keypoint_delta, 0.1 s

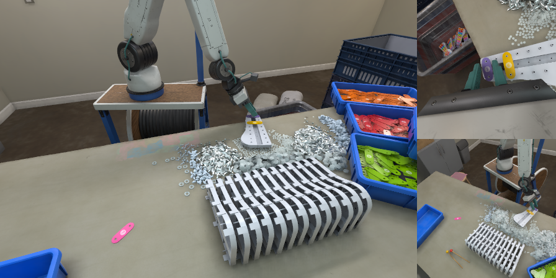R 175 432 753, 60 80 -1, -2 0 -100, 27. Camera 481, -2 60 80, 100 3 0

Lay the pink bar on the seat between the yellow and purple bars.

R485479483501500498500500498
